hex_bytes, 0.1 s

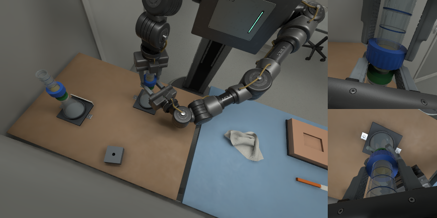R 2 485 385, 0 100 0, 95 0 30, 54. L -4 524 393, -65 0 76, 76 0 65, 42. Camera 685, 11 89 45, 99 -12 0

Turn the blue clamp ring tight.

8027FB8008008008003748008047FC80080080044F
